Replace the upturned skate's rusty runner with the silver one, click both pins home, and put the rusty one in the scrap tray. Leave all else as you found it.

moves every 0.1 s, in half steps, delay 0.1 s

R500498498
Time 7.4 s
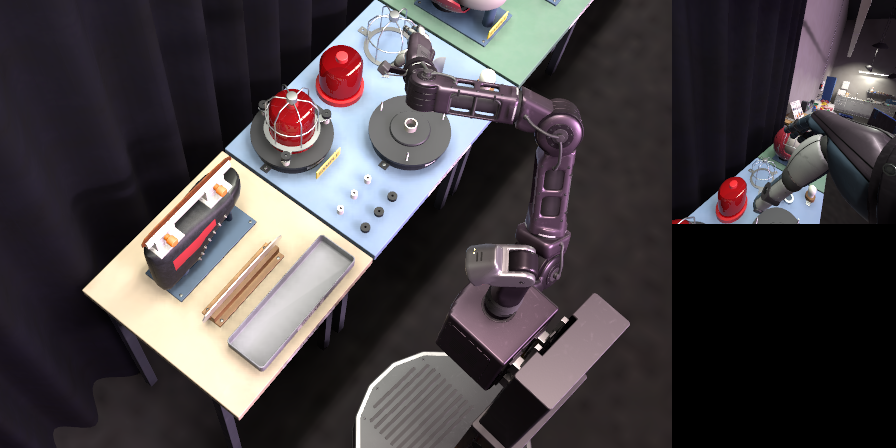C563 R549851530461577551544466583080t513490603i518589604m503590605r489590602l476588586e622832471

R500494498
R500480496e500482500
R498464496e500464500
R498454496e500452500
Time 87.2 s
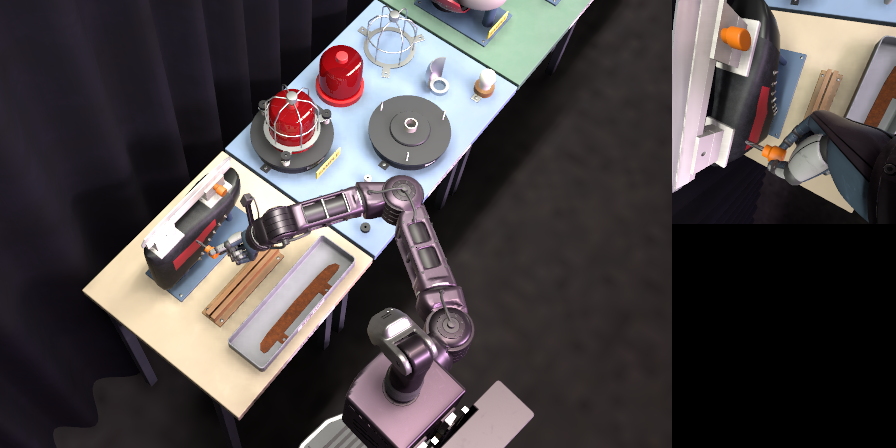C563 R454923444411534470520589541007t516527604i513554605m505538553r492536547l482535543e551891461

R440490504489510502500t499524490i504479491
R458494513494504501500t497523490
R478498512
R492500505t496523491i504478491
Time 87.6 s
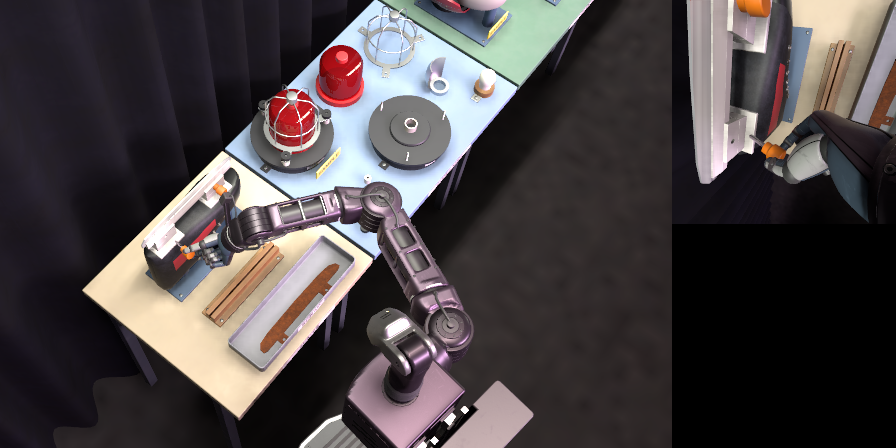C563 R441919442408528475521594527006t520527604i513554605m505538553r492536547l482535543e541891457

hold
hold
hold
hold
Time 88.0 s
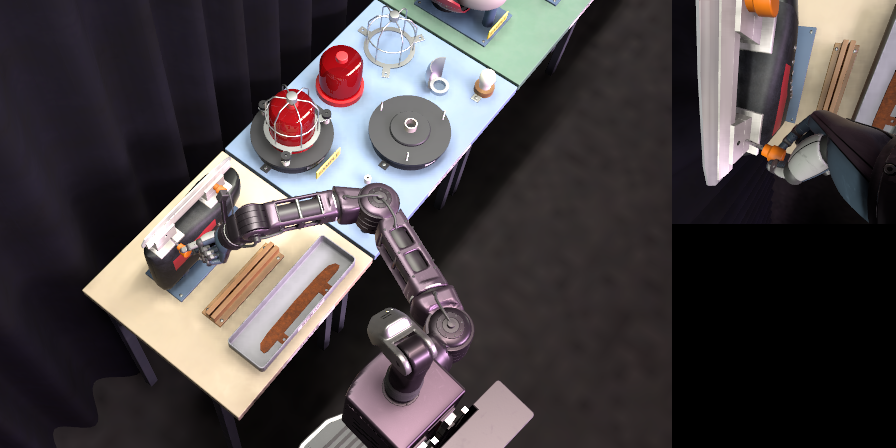C563 R440919443407528475521594527007t516527604i514554605m505538553r492536547l482535543e540891457

R499498497
hold
R499498497
hold
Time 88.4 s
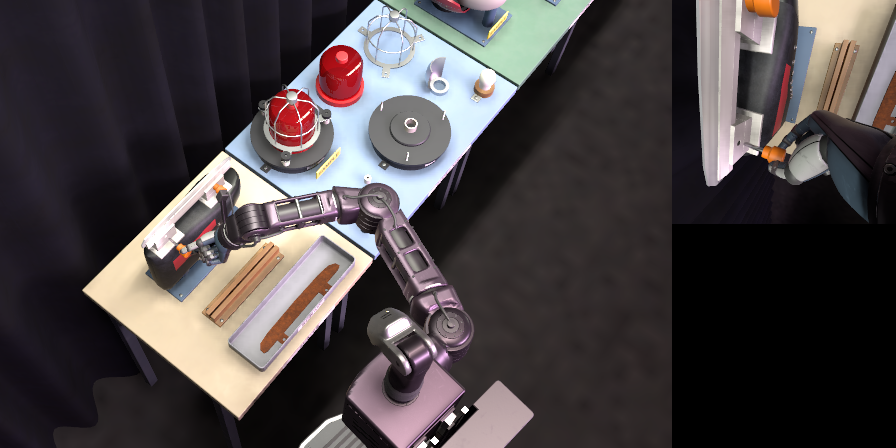C563 R439919443407528475521594527007t514526604i514554605m505538553r492536547l482535543e540891457

hold
R499494502498492496500
R500490504495486492500
R497490505494488494500
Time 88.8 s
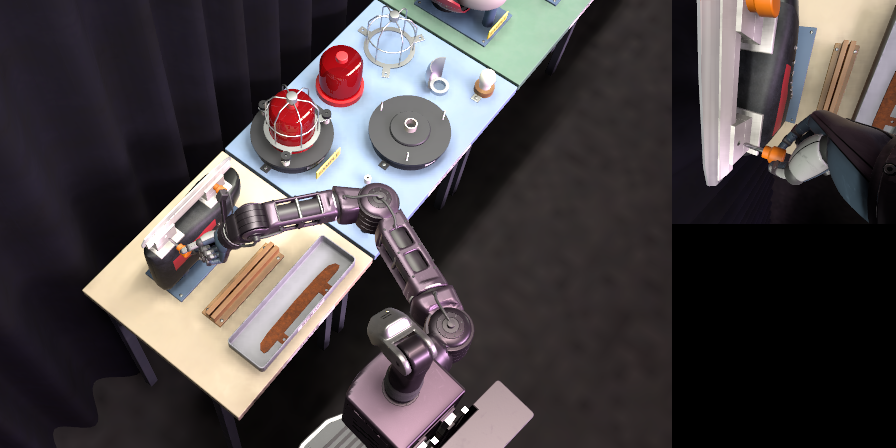C563 R439919443408529473521594527007t514527604i514554605m505538553r492536547l482535543e540891457

R493496503
R493500500500498500500
R493502500
hold
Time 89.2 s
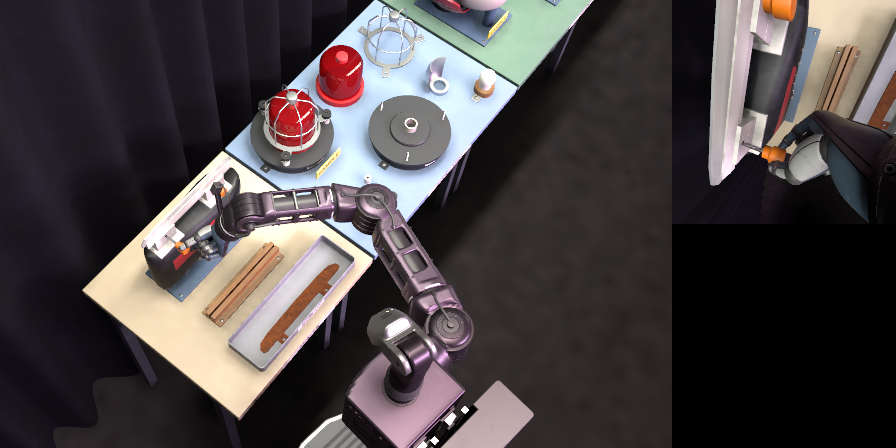C563 R439918444411530467523594526007t514527604i514554605m505538553r492536547l482535543e538891456

R496502500
R494500501
R493498503
hold
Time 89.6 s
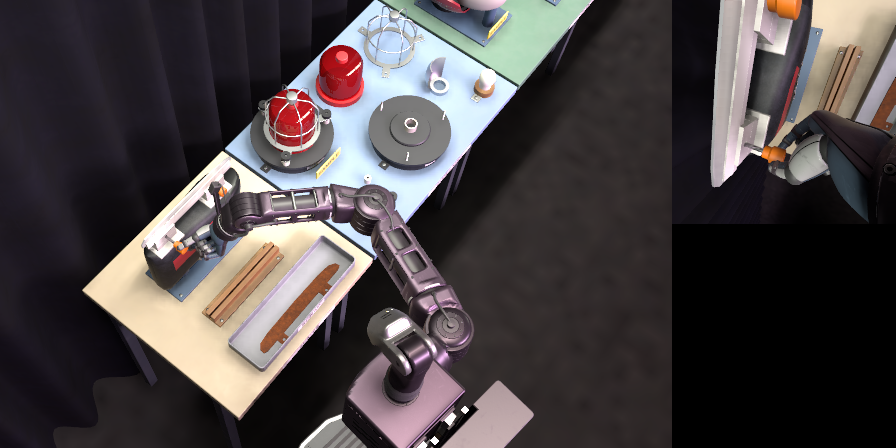C563 R438919445411530467522594526007t514527604i514554605m505538553r492536547l482535543e538891456

hold
hold
hold
R494498501
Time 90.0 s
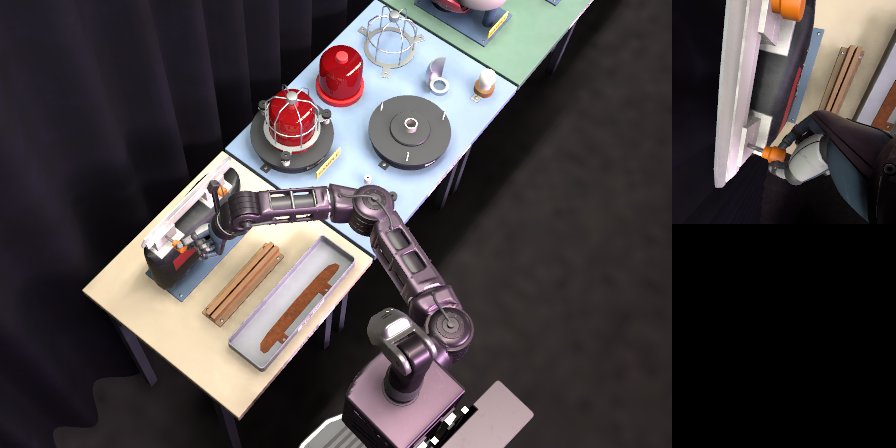C563 R437919446411530467522594526007t514527604i514554605m505538553r492536547l482535543e537891455

R490498505
R487498506
R488498507t504524490i503477490
R490498505
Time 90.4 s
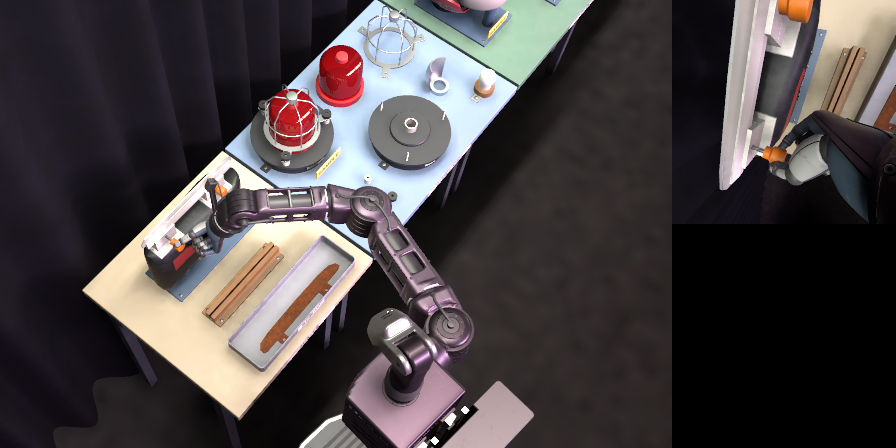C563 R436919447411531467523594526007t513527604i514554605m505538553r492536547l482535543e536891455

R490500505
hold
hold
hold
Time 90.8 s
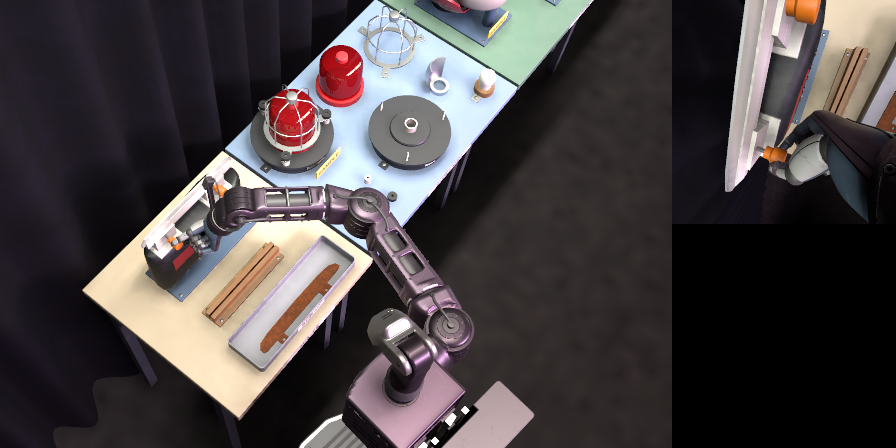C563 R434918448411530467522594526007t513526604i513554605m505538553r492536547l482535543e534891454

Rt502512496i502488496
Rt499500500i500499500
Rt500498500i500502500
Rt501496500i500504500
Rt501492500i500507500m500499502r500500501l500500501
Rt500492500m500499506r500497503l501498502
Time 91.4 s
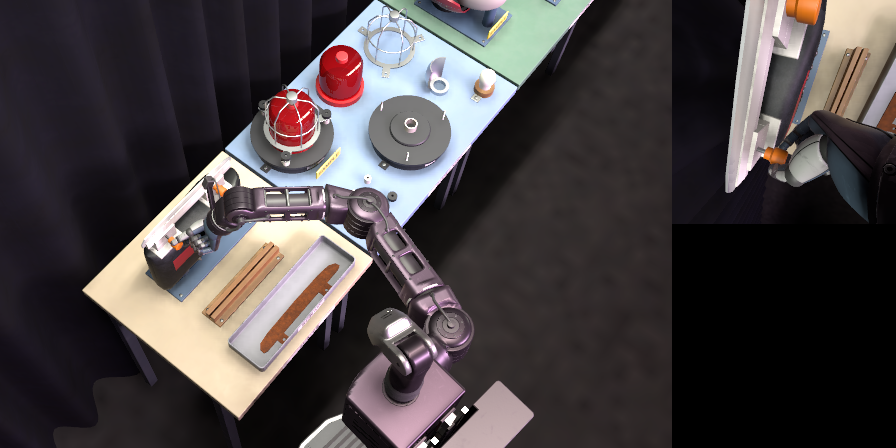C563 R434919448411530467522594526010t512524605i512556605m505538553r492536547l482535543e534891454

Rt500495500i500502500m500498506r500498505l500498504
Rt500499500m500500505r500499503l500499503
R504498493502504501500m500500504r500500502
R514498485503510502500m500501503r500500502l500501503e515488510
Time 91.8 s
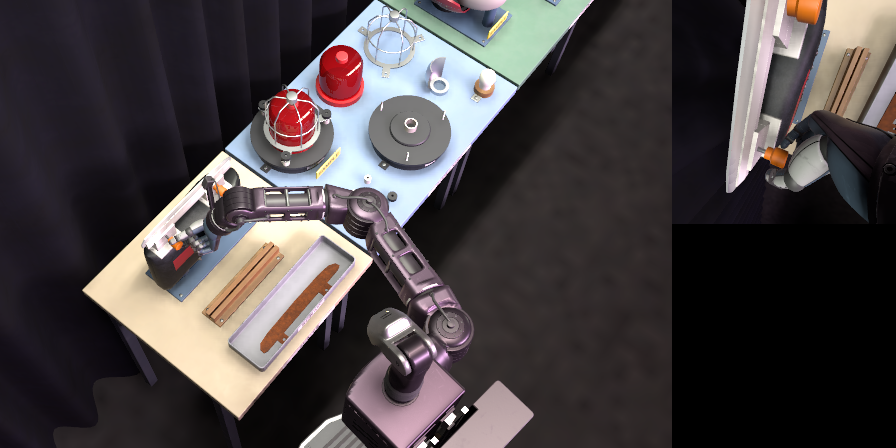C563 R434919448411530467522594526019t513517604i512562605m505536559r492534551l482533546e534891454

R522498476506518506500
R529494469508526510500r500500502l500500501
R521486471508528510500m500500501r500500502l500500501
R503474476506526509500r500500502l501499501
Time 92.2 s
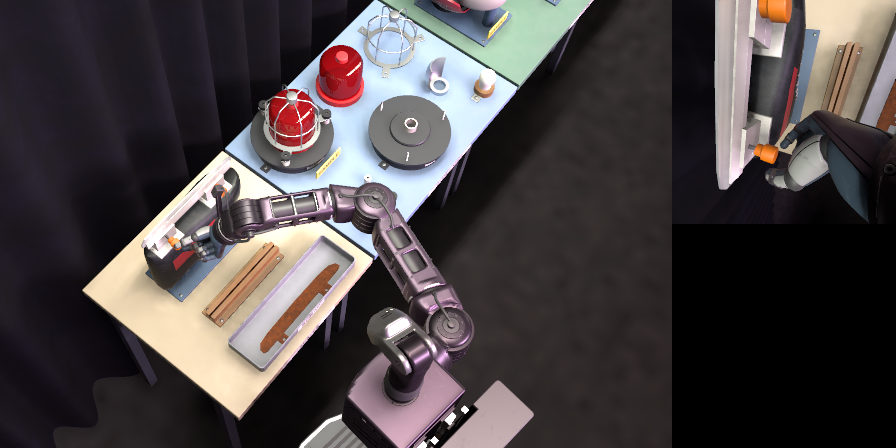C563 R438918445406528479522594527019t513517605i512562605m505537562r492534553l482534549e539889456

R486474489506518506500
R477484502502510504500
R478492512
R479494515
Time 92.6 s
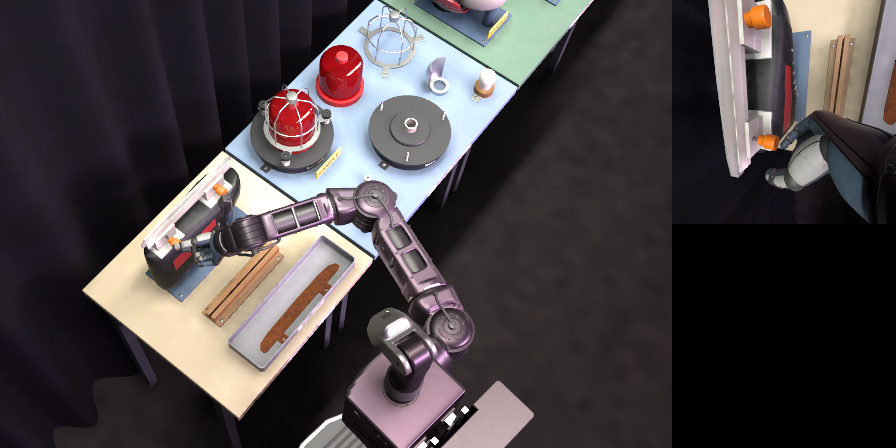C563 R436914443403524492521594528019t513517605i512562605m505536562r492534555l482533550e537886455

R478494519
R473496523
R476498518i502497501
R485498512
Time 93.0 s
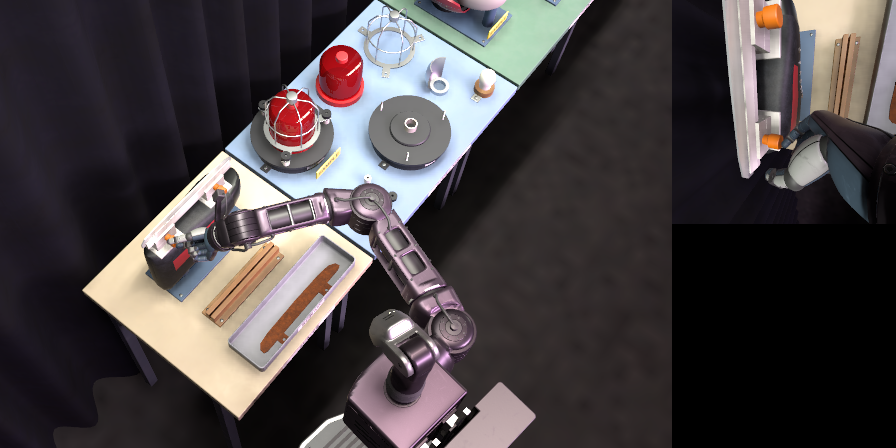C563 R434913445403524492521594527020t513517605i511564605m506537562r492534555l482533550e535886454

Ri503495500
Ri503493500
Ri503492500
R489500510t500493500i504499500
R506500499t500489500i504504500
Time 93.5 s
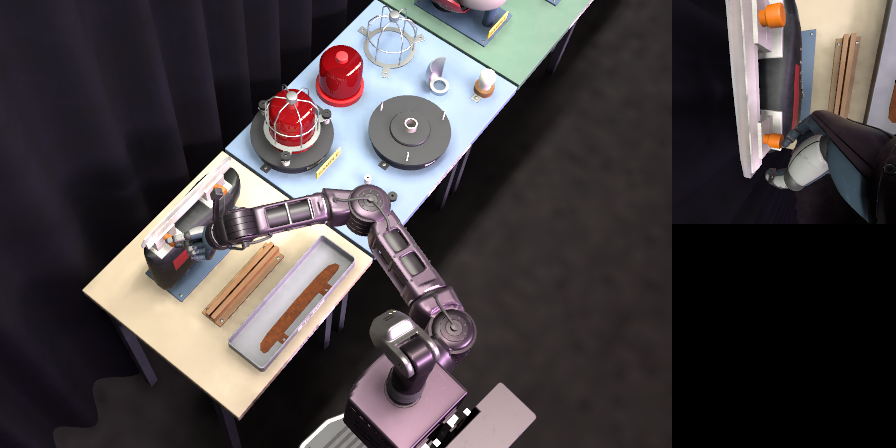C563 R433913445403525492522594526021t513517605i511566606m506537562r492534555l482533550e534886454

R527502484t500491500i505505500
R560502470i504505500
R586496458i499503500
R603492454i497502500e573488530
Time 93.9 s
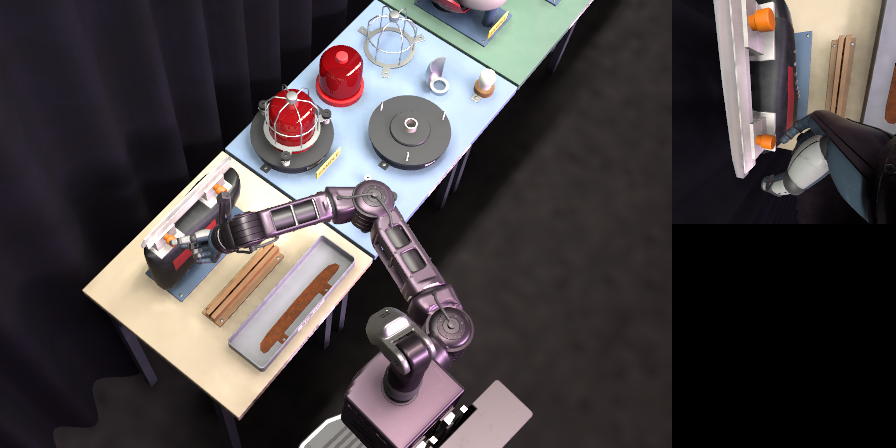C563 R438913443403524493521594527033t513507605i516570606m505537562r492534555l482533550e539886456

R605492458
R588496466
R567498474
R537498483
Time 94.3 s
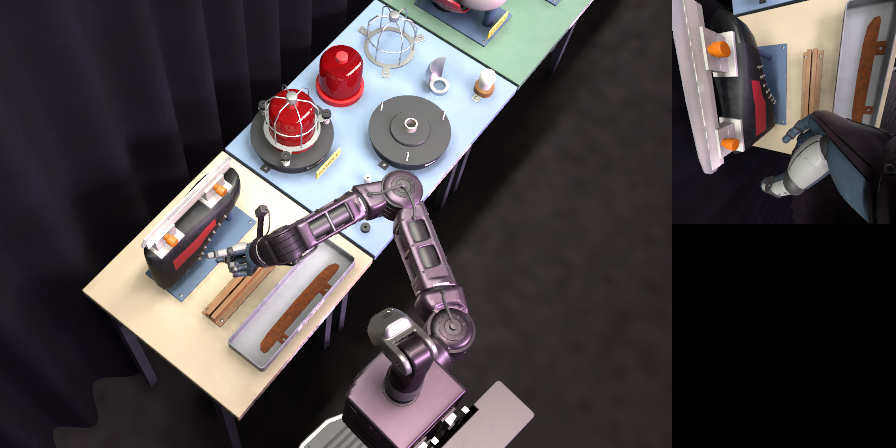C563 R458912436403523493520594527035t513507605i513572606m505537562r492534555l482533550e553884461

hold
hold
R499500497
hold
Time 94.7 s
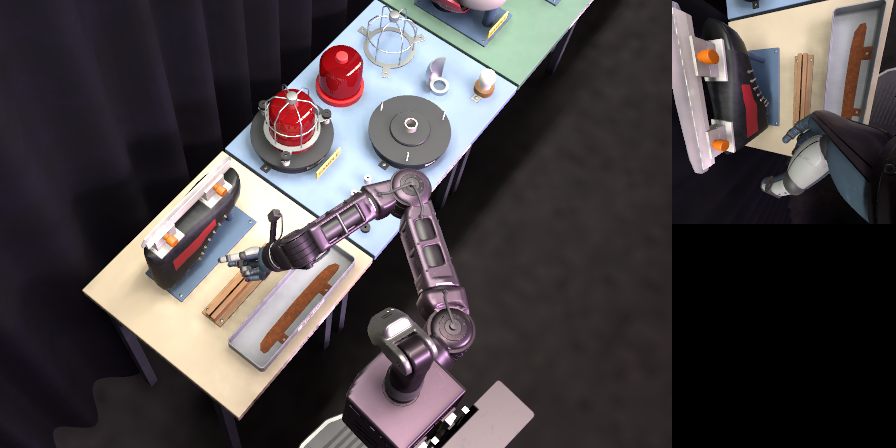C563 R463912434403523493521594527035t513507605i513572606m505537562r492534555l482533550e556884462

hold
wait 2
R498500496
hold
hold
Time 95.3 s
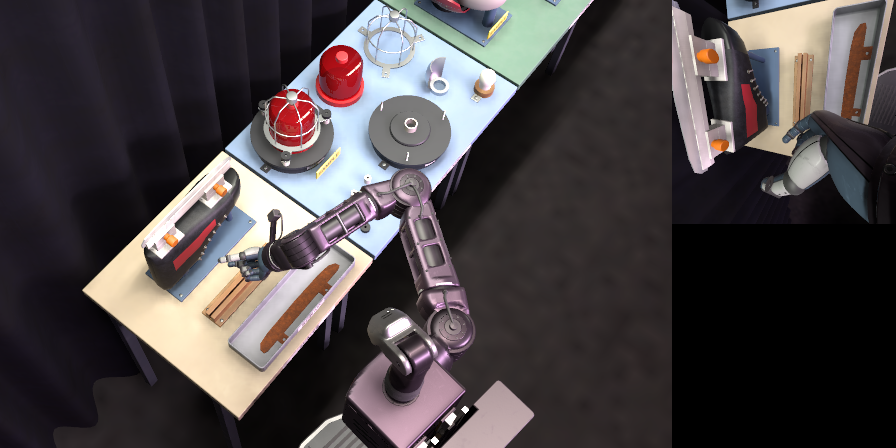C563 R463912434403523492521594527035t513507605i513572606m505537562r492534555l482533550e556884462

hold
hold
hold
hold
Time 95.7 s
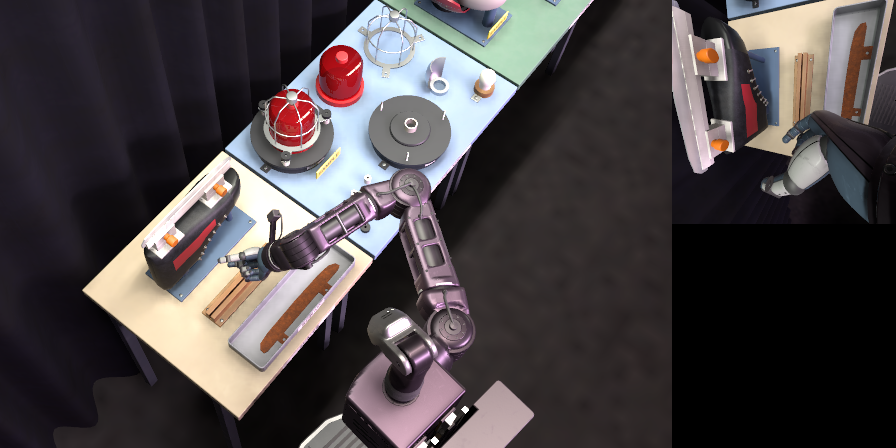C563 R462912434403523492521594527035t513507605i513572606m505537562r492534555l482533550e556884462

hold
hold
hold
hold
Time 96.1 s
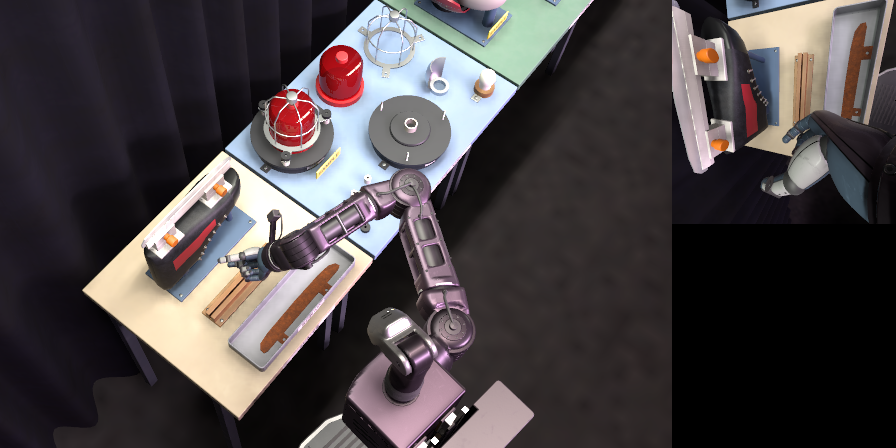C563 R462912434403523492521594527035t513507605i513572606m505537562r492534555l482533550e556884462

done
